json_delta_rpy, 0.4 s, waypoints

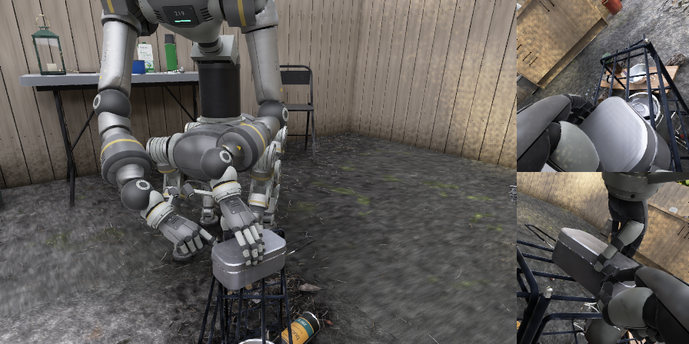R 635 152 375, -12 37 -92, 41 87 29, 0, tips 27 65 80, 25 89 103, 5 34 54, -9 31 49, -19 31 46. L 661 243 409, 5 4 -100, -71 -70 -6, 81, tips 12 5 104, 18 -99 97, 3 -98 100, -11 -97 98, -23 -91 84. Camera 1201 412 790, -92 -20 -33, -22 98 0

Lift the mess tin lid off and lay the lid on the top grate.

{"right": {"position": {"x": 1.1, "y": 1.2, "z": -0.3}, "rotation": {"roll": -0.1, "pitch": 0.0, "yaw": -0.2}, "thumb": {"thumb_x": 0.5, "thumb_y": 0.6, "thumb_z": 0.4}, "index": {"index_x": -1.0, "index_y": 6.0, "index_z": -1.8}, "middle": {"middle_x": 0.0, "middle_y": 0.0, "middle_z": -0.7}, "ring": {"ring_x": 0.0, "ring_y": 0.2, "ring_z": 0.8}, "little": {"little_x": 0.9, "little_y": -0.5, "little_z": 0.7}}, "left": {"position": {"x": 0.4, "y": -1.9, "z": 4.0}, "rotation": {"roll": -1.6, "pitch": 0.7, "yaw": 0.0}, "grip": 0.95, "thumb": {"thumb_x": -1.6, "thumb_y": -40.7, "thumb_z": -2.1}, "index": {"index_x": -0.8, "index_y": 21.3, "index_z": 6.8}, "middle": {"middle_x": -0.2, "middle_y": 15.0, "middle_z": 1.9}, "ring": {"ring_x": 0.7, "ring_y": 7.1, "ring_z": 2.4}, "little": {"little_x": -0.2, "little_y": -1.0, "little_z": -0.8}}}
